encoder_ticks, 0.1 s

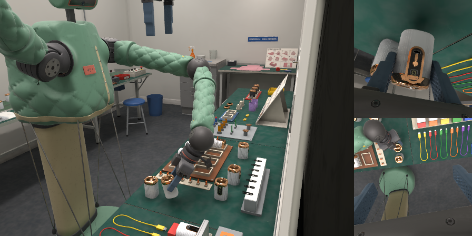R joints -19 132 31 105 129 -85 32, 675 -401 615, 0 0 -100, 0 -100 0, 110. L joints 82 0 -107 76 -60 70 -93, 642 -293 78, -51 -19 -84, 35 -94 0, 48. Torso joints 738. Camera 958 -1064 624, -33 89 -33, 94 34 -3
1833,3547,2399,3246,3514,1083,2411,110,2982,2046,828,2914,1370,2839,989,48,738

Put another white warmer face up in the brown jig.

1833,3547,2399,3246,3514,1083,2410,110,3014,2074,805,2982,1331,2760,1121,35,738
